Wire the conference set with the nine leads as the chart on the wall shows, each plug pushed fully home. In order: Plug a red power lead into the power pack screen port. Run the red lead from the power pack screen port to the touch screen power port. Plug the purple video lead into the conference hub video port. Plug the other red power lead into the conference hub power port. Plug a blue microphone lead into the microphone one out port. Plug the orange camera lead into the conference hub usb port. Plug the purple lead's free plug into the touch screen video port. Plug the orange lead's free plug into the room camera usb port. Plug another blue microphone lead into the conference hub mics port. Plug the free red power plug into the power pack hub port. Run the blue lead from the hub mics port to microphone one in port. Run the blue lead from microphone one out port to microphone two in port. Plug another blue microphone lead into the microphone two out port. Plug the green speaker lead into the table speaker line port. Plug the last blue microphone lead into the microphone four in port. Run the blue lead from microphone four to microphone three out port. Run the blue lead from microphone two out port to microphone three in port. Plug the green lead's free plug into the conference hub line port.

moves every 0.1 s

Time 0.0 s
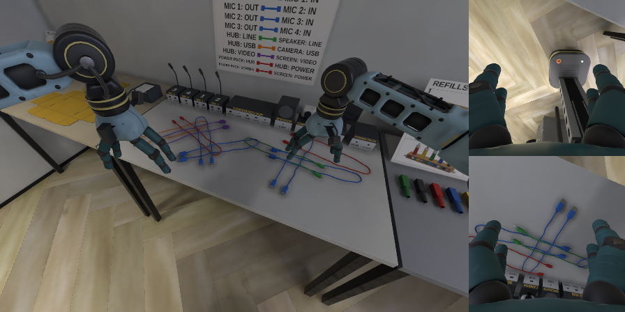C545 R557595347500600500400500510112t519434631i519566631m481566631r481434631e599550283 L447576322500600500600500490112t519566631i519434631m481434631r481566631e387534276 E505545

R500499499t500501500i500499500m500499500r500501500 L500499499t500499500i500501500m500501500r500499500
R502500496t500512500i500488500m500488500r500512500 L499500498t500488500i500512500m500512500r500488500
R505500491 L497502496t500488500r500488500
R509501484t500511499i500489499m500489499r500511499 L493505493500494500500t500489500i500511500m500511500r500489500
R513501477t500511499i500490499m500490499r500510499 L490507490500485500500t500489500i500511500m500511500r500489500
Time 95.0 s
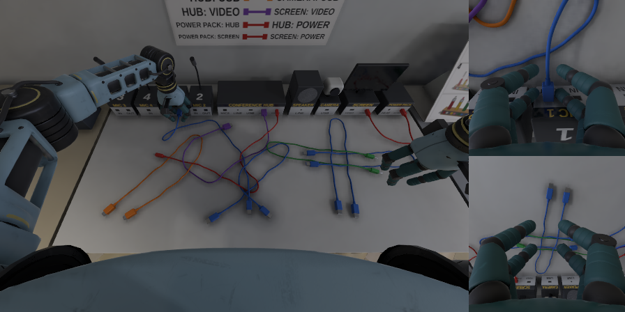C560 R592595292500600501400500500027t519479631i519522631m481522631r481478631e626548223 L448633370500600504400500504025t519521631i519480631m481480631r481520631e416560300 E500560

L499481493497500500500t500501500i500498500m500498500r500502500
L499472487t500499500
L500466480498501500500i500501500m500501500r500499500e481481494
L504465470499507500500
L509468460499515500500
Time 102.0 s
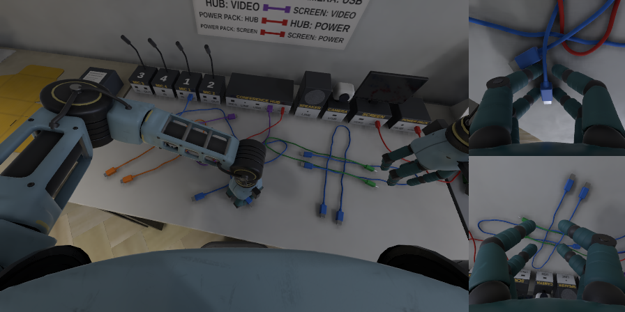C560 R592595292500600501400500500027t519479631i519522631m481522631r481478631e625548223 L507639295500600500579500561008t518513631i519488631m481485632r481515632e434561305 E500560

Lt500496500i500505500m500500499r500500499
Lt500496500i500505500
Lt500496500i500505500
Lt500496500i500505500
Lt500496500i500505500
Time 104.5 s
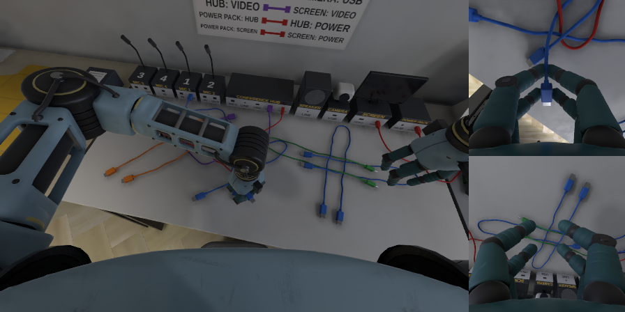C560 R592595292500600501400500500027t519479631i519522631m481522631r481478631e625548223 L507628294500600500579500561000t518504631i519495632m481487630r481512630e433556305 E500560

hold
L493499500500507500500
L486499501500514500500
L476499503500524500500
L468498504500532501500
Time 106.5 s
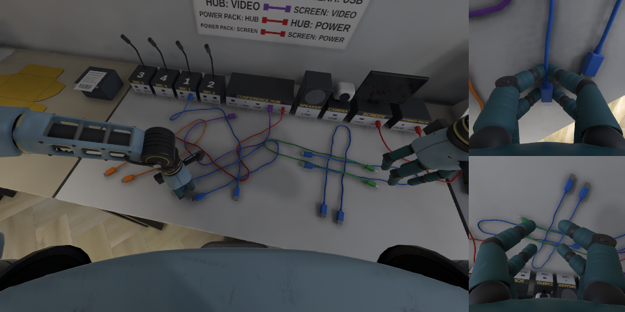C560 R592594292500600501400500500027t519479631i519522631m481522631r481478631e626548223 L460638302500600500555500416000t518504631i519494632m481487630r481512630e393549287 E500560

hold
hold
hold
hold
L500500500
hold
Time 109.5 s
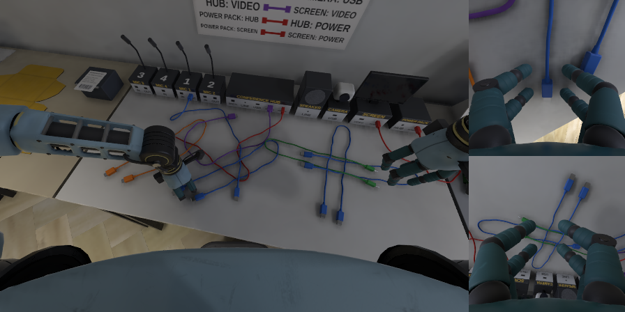C560 R592595292500600501400500500027t519479631i519522631m481522631r481478631e626548223 L460636302500600500555500417036t518526631i519474631m481473631r481527631e392548287 E500560

L500474499t500495500i500505500m500505500r500495500e494487494
L499475499
L499479500t500499500i500501500m500502500r500499500
L499487500t500494498i500508498m500508498r500492498
Lt500499500i500501500m500501500r500499500
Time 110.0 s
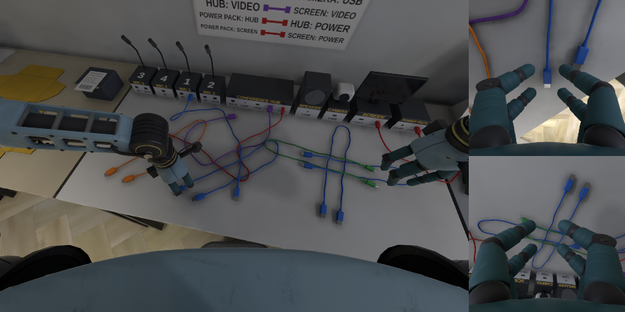C560 R592595292500600501400500500027t519479631i519522631m481522631r481478631e626548223 L460627302501600501555500417027t518522631i519478631m481478631r481522631e390544284 E500560

hold
Lm500498501
hold
L499498499t500502500i500498500m500499500
L496486500499502500500m500499500
L490474501499504500500t500501500
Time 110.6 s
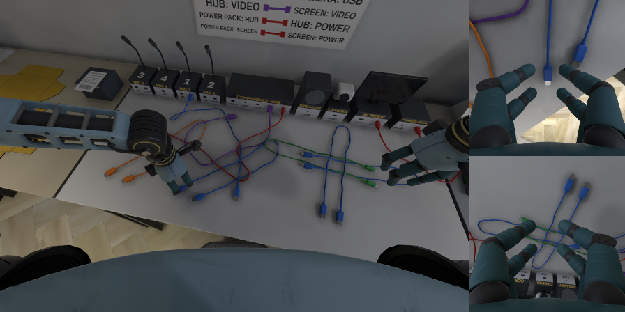C560 R592595292500600501400500500027t519479631i519522631m481522631r481478631e626548223 L459624302500600500554500416029t518523631i519478631m481478631r481522631e390544284 E500560

L471469505499506501500r500501500
L450473509500507501500
L434482512500508500500
L427494513500508500500
L428512513499509501500
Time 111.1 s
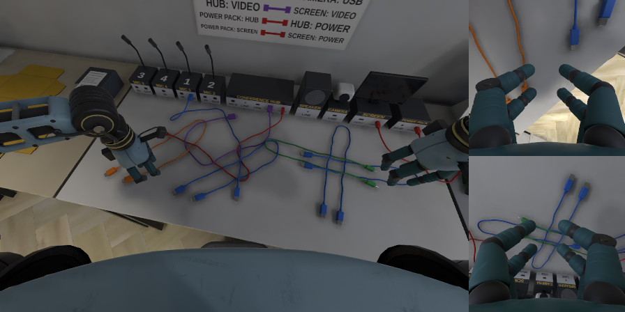C560 R592595292500600501400500500027t519479631i519522631m481522631r481478631e626548223 L437616307501600500545500411029t518523631i519477631m481478631r481523631e377544265 E500560

L433526512499508501500
L446531509500506501500
L461528506
L478518502501502502500
L490509500
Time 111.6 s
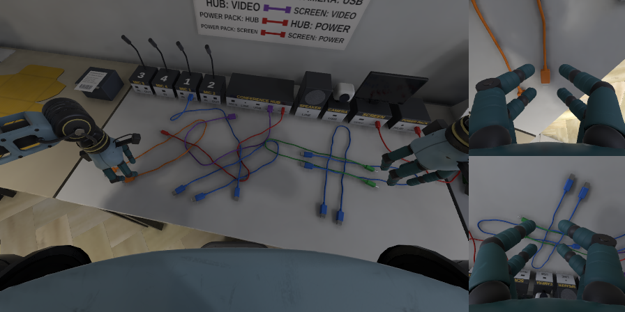C560 R592595292500600501400500500027t519479631i519522631m481522631r481478631e626548223 L418626311501600500538500408029t518523631i519477631m481478631r481523631e374549253 E500560

L497503499500500501500
hold
hold
L500510500500499500500
L500521501500498500500
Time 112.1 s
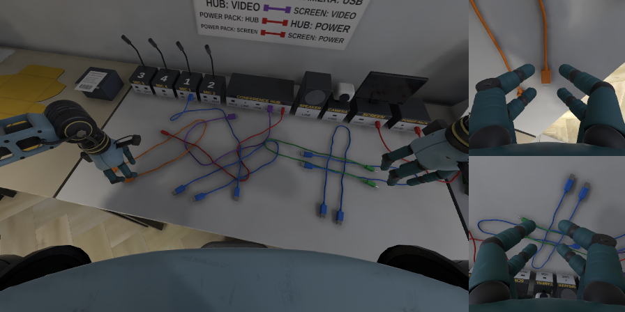C560 R592595292500600501400500500027t519479631i519522631m481522631r481478631e626548224 L418629311500600499539499408029t518523631i519477631m481478631r481523631e373549253 E500560

L500530501501497500500
L500530501
L500523500
L500514499t500495500i500504500m500505500r500496500
L500506499
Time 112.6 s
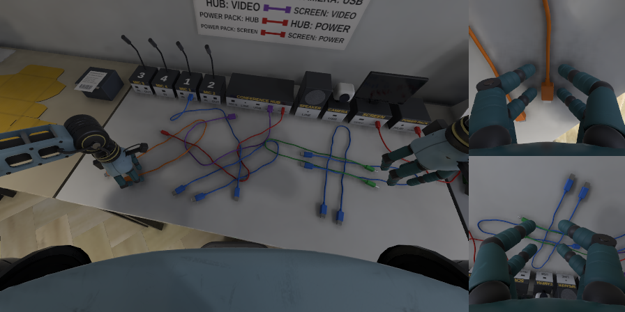C560 R592595292500600501400500500027t519479631i519522631m481522631r481478631e626548223 L418639311500600500541500409025t518520631i519479631m481480631r481521631e375551258 E500560

L500502499500500500500t500494500i500504500r500496500
Lt500495500i500504500m500505500r500496500
Lt500495500i500504500m500505500r500496500
Lt500495500i500504500m500505500r500496500
Lt500495500i500504500m500500501r500501500
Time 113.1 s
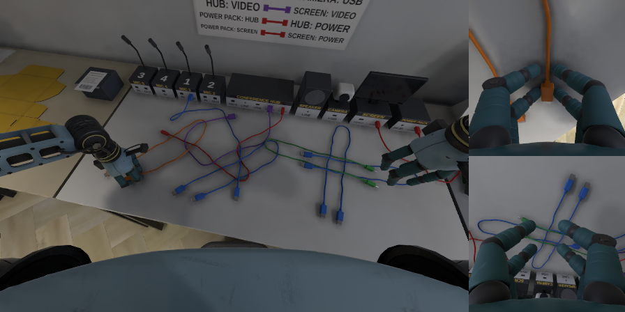C560 R592595292500600501400500500027t519479631i519522631m481522631r481478631e626548224 L418639311500600500541500409012t518513631i519485631m481485631r481517631e375551258 E500560

Lt500495500i500504500m500499500r500501500
Lt500495500i500504501
Lt500495500i500504501
Lt500494500i500505500
Lt500494500i500506500
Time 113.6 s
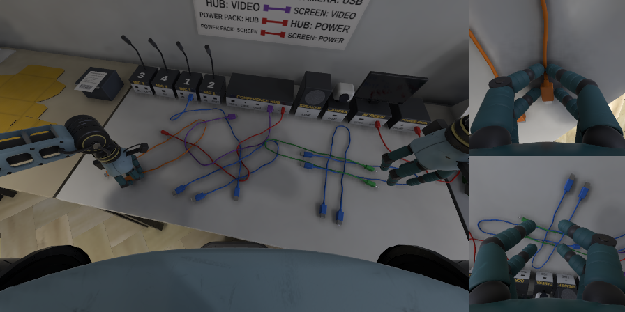C560 R592595292500600501400500500027t519479631i519522631m481522631r481478631e626548224 L418639311500600500541500409001t518506632i519489632m481484631r481518631e375551258 E500560

Lt500494500i500506500
Li500507499
Lt500490495i500514494m500511496r500489497
Lt500477486i500533480m500531484r500469485
Lt500467475i500545461m500543468r500457469
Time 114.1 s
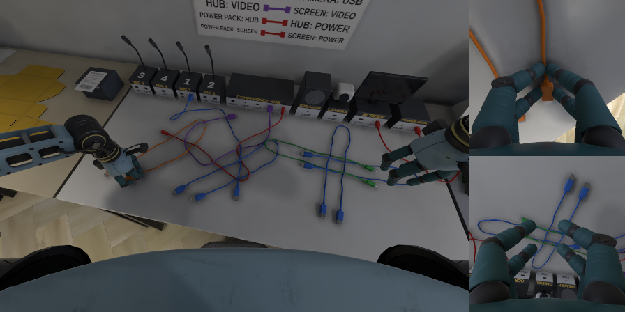C560 R592595292500600501400500500027t519479631i519522631m481522631r481478631e626548224 L418639311500600500541500409000t518505632i519491632m481487630r481515631e375551258 E500560

Lt500465472i500547456m500545463r500455464
Li500546457
L500499499i500546458m500544464
L500497499
L500492499
L500485499
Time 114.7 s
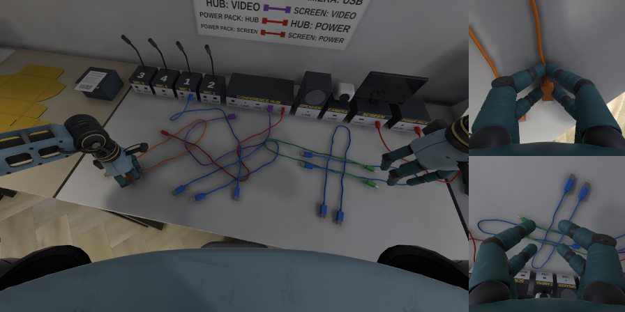C560 R592595292500600501400500500027t519479631i519522631m481522631r481478631e626548223 L418638311500600500541500409000t518504632i519492631m481488630r481515631e375551257 E500560

L500479499
L500477499
L500479499
L500484499
L500490500
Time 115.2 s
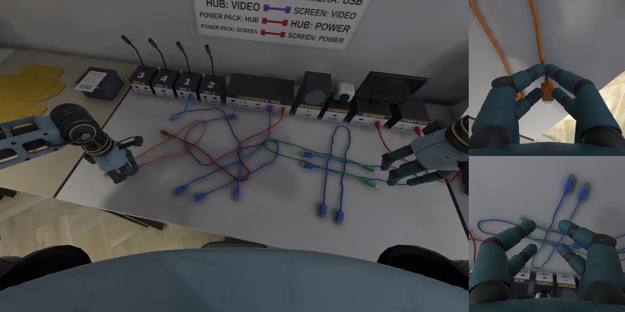C560 R592595292500600501400500500027t519479631i519522631m481522631r481478631e626548224 L418629311500600500541500409000t518504632i519492631m481488630r481515631e374550254 E500560

hold
hold
hold
L500493499500493500500
L502486499500485500500
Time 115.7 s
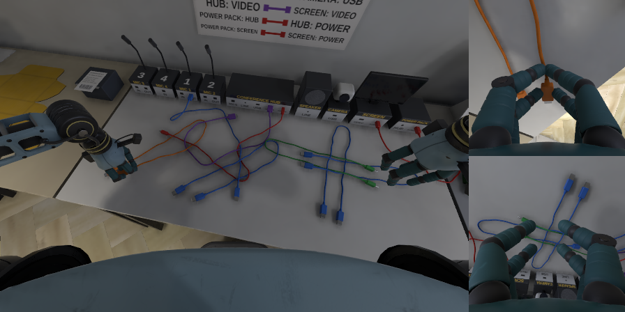C560 R592595292500600501400500500027t519479631i519522631m481522631r481478631e626548223 L418627311500600500544500410000t518504632i519492631m481488630r481515631e374549254 E500560

L509478500500473500500
L518475501500465500500t501466473
L531478503500457500500
L541484505500452500500
L547491505500449500500
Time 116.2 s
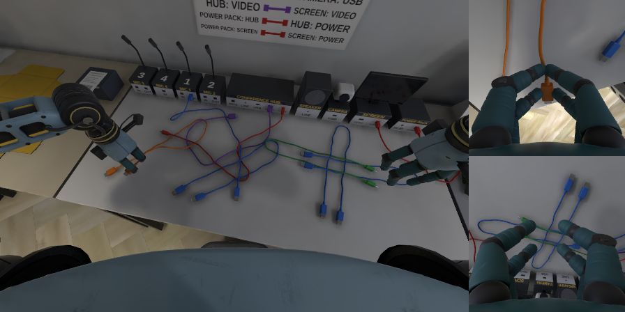C560 R592595292500600501400500500027t519479631i519522631m481522631r481478631e626548224 L429619313500600500586500449000t518504632i519492631m481488630r481515631e375547259 E500560

L549495505500447500500e517491541
L550497505501447499500e523491543
L550498505501447499500t500468475
L550498505501447499500
L550499505500447499500
